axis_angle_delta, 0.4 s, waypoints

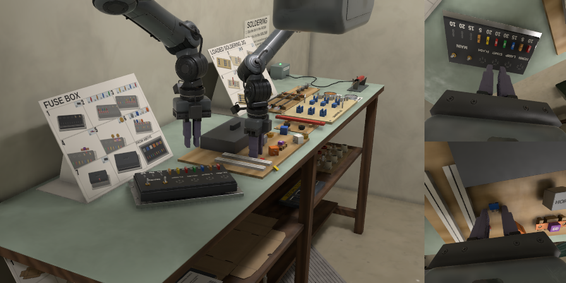R 257 -197 22, 0 0 -100, 2 -100 0, 28. L 301 140 151, 0 1 -100, -70 -71 -1, 14. Base. Camera -436 1377 649, 45 -83 -33, -88 -48 1

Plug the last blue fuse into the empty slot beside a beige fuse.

right position: 0.0 -0.1 0.0; rotation: 0.10 -0.59 -0.80 0.1; gripper: 1.4
left position: 0.0 0.0 0.0
base: 0.0 0.0 0.0
